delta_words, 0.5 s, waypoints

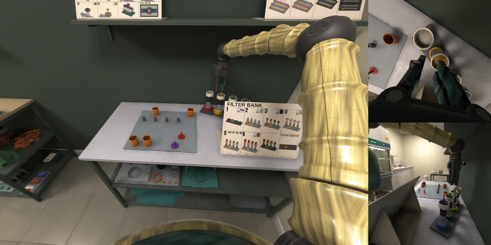R 236 416 865, 0 100 0, 99 0 17, 30. Base. Head -13 40. Camera 644, 0 65 76, 100 0 0

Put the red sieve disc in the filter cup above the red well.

R left 134 down 65 near 128 cw 8 B500500500
